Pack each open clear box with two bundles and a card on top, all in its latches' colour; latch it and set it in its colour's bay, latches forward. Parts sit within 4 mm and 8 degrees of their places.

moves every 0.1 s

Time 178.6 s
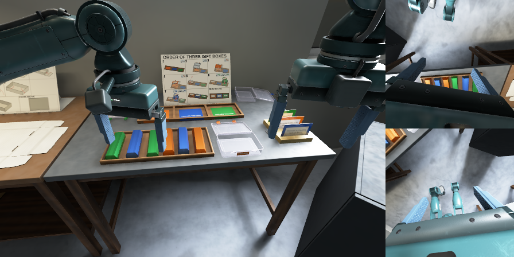C535 R552548312500600500598500478110e610507267 L470561323499600500402499521110e399524306 E512535

hold
hold
L501501503501500499500
L503502507503501498500
L505502511505502496500
L507502515507503495500
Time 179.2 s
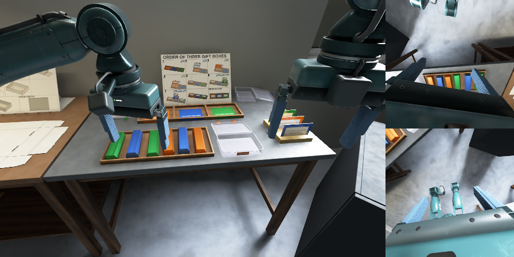C535 R552548312500600500598500478110e610507267 L471562326503600505403502523110e399525306 E512535

L509502520510504494500e497501498
L510502525512505493500e496501497
L511501529515506493500e494501496
L511499533517507492500
L512495537520509492500
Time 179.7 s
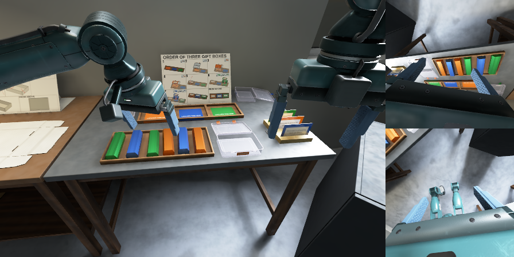C535 R552548312500600500598500478110e610507267 L476563339516595526406507533110e397526305 E512535

L512492540523511493500e494505496
L511488541526513494500e492504494
L510482541529515496500e492505494
L510478539532516498500e492506494
L510473537535518500500e493507494
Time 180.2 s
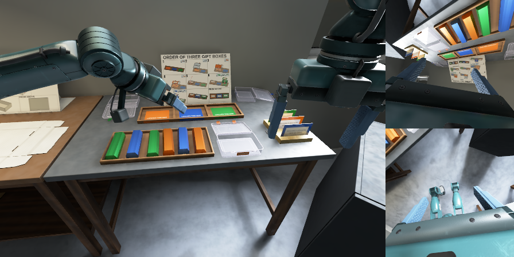C535 R552548312500600500598500478110e610507267 L483554362537568563420489559110e393529303 E512535

L511470531537519503500e491507493
L510467526539520506500e490507492
L511465517541521510500e492507493
L512466507543522513500e491508492
L514470497544522515500e491509492
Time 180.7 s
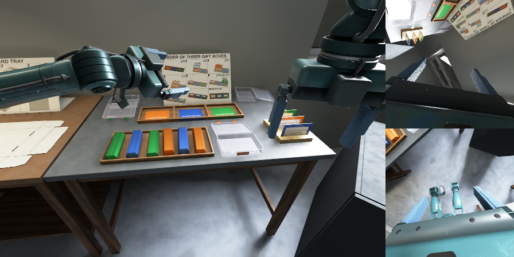C535 R552548312500600500598500478110e610507267 L490537372560521577452432556110e389533299 E512535

L516474487545523518500e490508491
L523473476549525521500
L530473466554526524500
L532480458557527526500
L529492453558527526500
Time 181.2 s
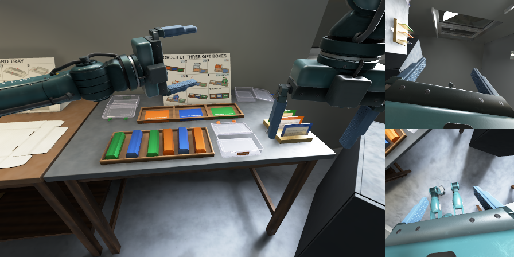C535 R552548312500600500598500478110e610507267 L504525355590493543503403478110e387535297 E512535

L524505450558526526500
L518518451557526525500
L510530455556527525500e504499504
L502540461554527525500e503498503
L494547467552528525500
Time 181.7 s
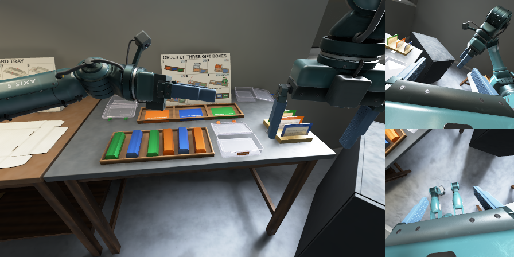C535 R552548312500600500598500478110e610507267 L509539331598519495500475403110e389535299 E512535

L486551476547529524500
L479553484544529524500
L472552492540529524500
L467548499536528524500e504501504
L463543505531527524500e504501504
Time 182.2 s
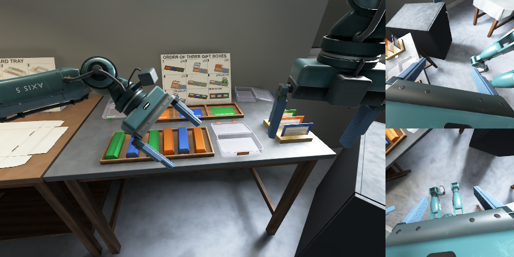C535 R552548312500600500598500479110e610507267 L495566326571568481446535424110e390536301 E512535

L461538509527526524500e504500504
L459532513524525524500e504500504
L460526514519522522500e503500503
L462520515516520521500e503500503
L464514514513517520500e503501503
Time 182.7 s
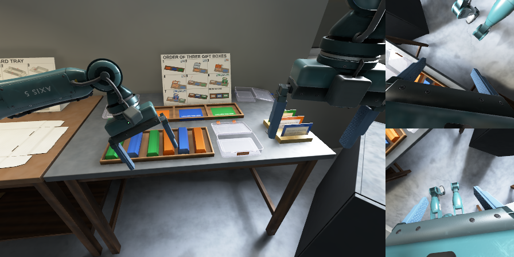C535 R552548312500600500598500478110e610507267 L473581333530595490408525469110e392536302 E512535

L468509513510515518500e503501503
L472507511508512515500e501500501
L476505510506510513500e501499501
L479502508505508511500e501501501
L485501506503506509500
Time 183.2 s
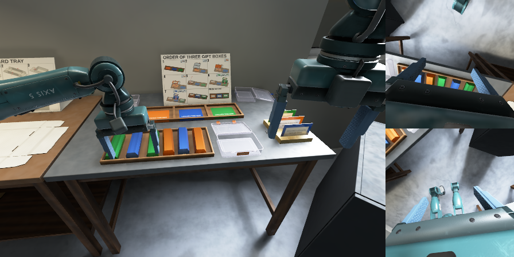C535 R552548312500600500598500479110e610507267 L460583338504600499401504490110e392537303 E512535

L490501504502504506500
L495500502501502503500
hold
hold
hold
E489507
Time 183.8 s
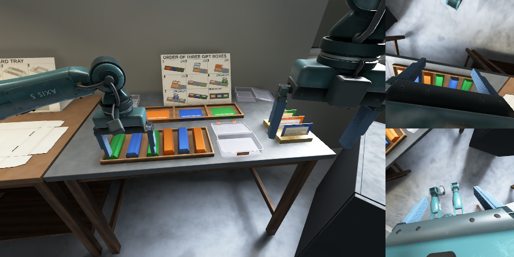C535 R552548312500600500598500479110e610507268 L458583339500600500400500493110e392537303 E512535

E469520
E451532
E450533
hold
hold
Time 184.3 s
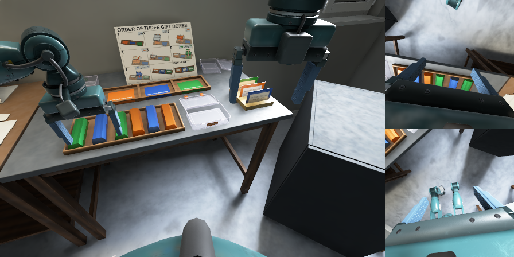C542 R534546322500600500600500499110e600504290 L436581329500600500404500473110e380534281 E501543

hold
hold
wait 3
B501499501
B507497504
B517494510
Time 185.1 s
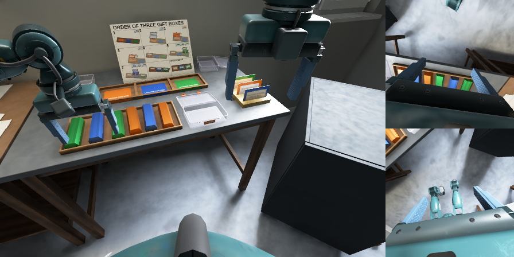C543 R533545323500600500600500500110e600504291 L435580329500600500404500472110e379534280 E500543

B529490516
B539486521
B546482525
B552480529
B558479532
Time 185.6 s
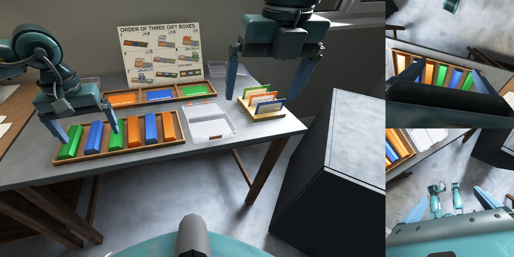C543 R533545323500600500600500500110e599504287 L435580329500600500404500472110e379534278 E500543

B563478534
B564478535
B563477536
B560478534
B558479532
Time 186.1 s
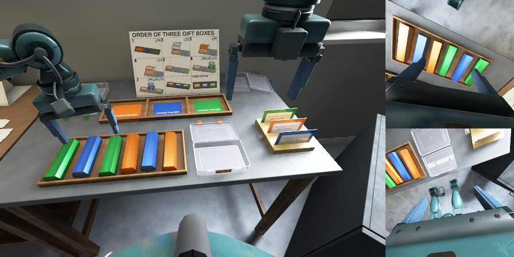C543 R533546323500600500600500500110e600504291 L435581329500600500404500472110e379534279 E500543

B553481529
B545484525
B537487521
B528490516
B518493510
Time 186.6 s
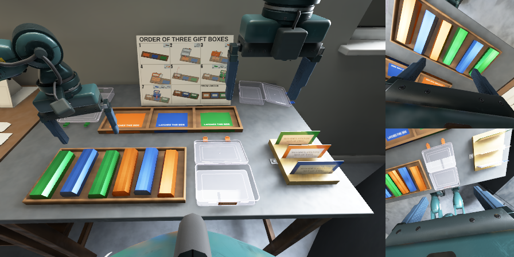C543 R533546323500600500600500500110e600504290 L435581329500600500404500472110e379534279 E500543

B508497504
hold
hold
hold
hold
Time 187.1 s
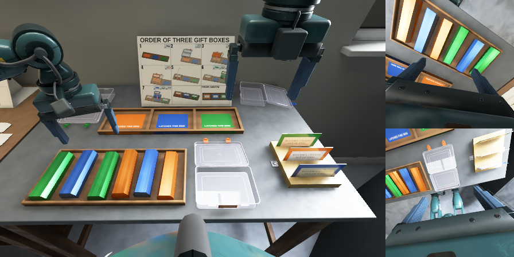C543 R533546323500600500600500500110e600504291 L435581329500600500404500472110e379534279 E500543

L513506497500502500460
L527513494500505500460
L537518493500506500460
L541520492500507500461
L543521491500508500500
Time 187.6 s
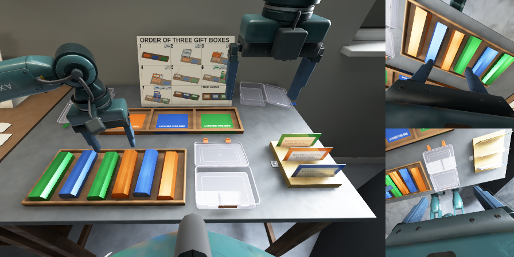C543 R533546323500600500600500500110e600504291 L452589325500600500402500482073e385536287 E500543

L544521491500508500500
L543520491500507500500e527505525
L544521490500507499500
L543522491500507499500
L541523492500508500500
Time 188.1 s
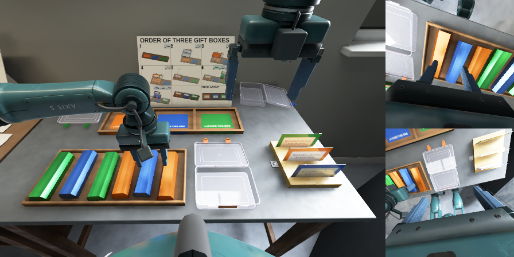C543 R533546323500600500600500500110e600504291 L475600320500600500400500495056e400540301 E500543

L531524494500507500500
L519523496500505499500
L508514498
hold
hold
hold
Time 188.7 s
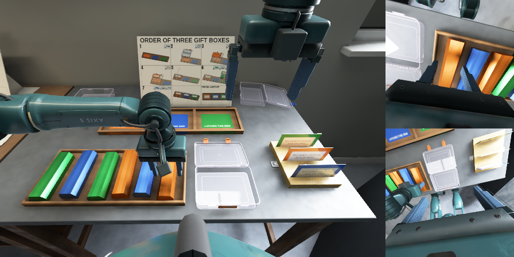C543 R533546323500600500600500500110e600504291 L482608319500600500400500502056e409545305 E500543

L500500500
L500501500
L498509501500501501500
L496517503
L497521502
L499519501
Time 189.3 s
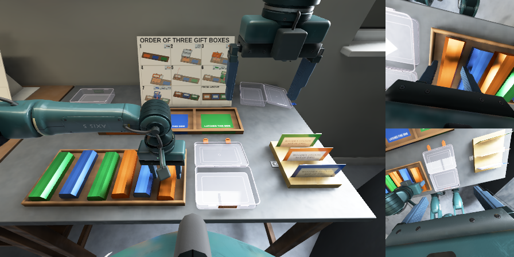C543 R533546323500600500600500500110e600504291 L481614320500600500400500502056e408548305 E500543

L500511500
L500504500
hold
L500500500501500500496
hold
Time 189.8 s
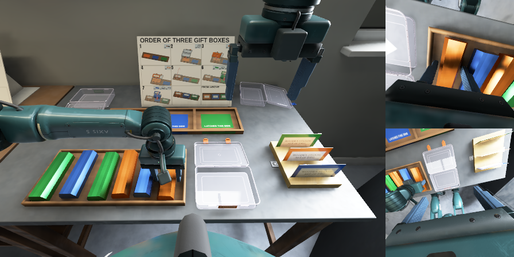C543 R533546323500600500600500500110e600504291 L481617320500600500400500503052e409549305 E500543

L500500500500500500496
hold
L500500500500500500496
hold
L500500500500500500496
hold
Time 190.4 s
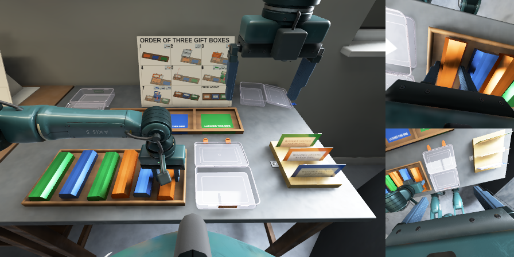C543 R533546323500600500600500500110e600504291 L481617320500600501400500503045e409549305 E500543

L500500500500500500496
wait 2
R508506502500505500460 L500484500500500500505
R517511503500511500460 L501469500500499500500
R525516504500516500460 L506467500500496500500
R527518505500518500460 L511475499499492500500
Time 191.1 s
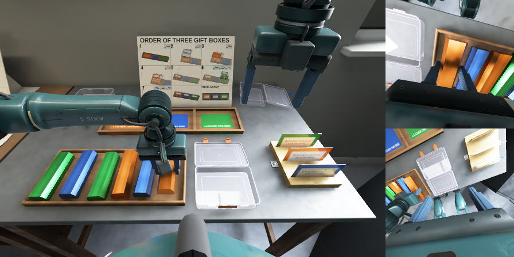C543 R540550324500600500599500486089e605507289 L482607320500600501400500500044e409545306 E500543

R528518506500518500460 L514485500499486500500
R528518506500518500460 L515494500500482500500
R527518506500518500460 L517499500500481500500
R527519506500518500468e515509487 L518500500500481499500e517498507
R528519505500518500500 L519501499500482499500
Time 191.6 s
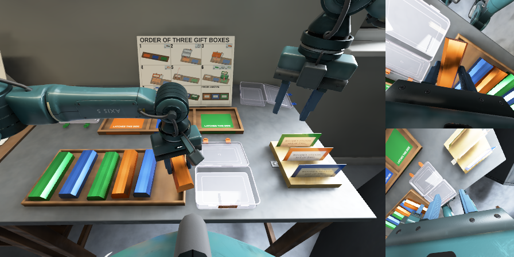C543 R556561327500600500587500451039e614513283 L491603320500600500406500466044e417543309 E500543

R529518505500519499500 L519501500500481500500
R528518505500518500500 L519500500500481500500
R528518506500518500500 L519500500500481500500
R528518506500518500500 L519500499500481499500
R527518506500518499500 L518501500500481499500
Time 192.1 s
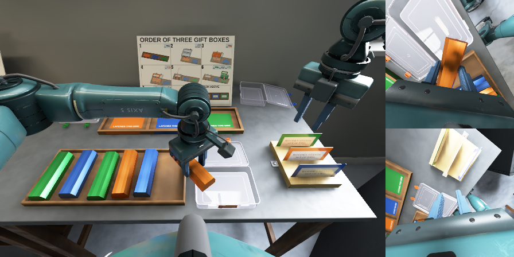C543 R571570330500600500565500424030e621519276 L502603320500600500424500435044e426544312 E500543

R528518505500519499500 L519501500500481500500
R528518505500519500500 L519501500500481500500
R528518505501518500500e508507489 L519500499500481500500
R527518506501518500500 L518500500500481499500
R527518506500518500500 L519501500500481499500
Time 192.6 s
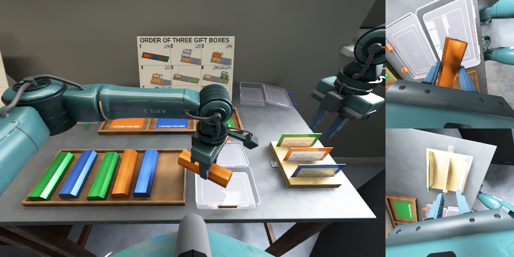C543 R586580333500600500535500406030e626525271 L512604320500600500452500412044e436545313 E500543

R528519505500518500500 L519501500500481500500
R528518506500518500500 L519500500500481500500
R527518505500517499500 L518500500500481500500
R523515505500515499500 L518501500500481500500
R518512504500512500500 L518501500500482500500
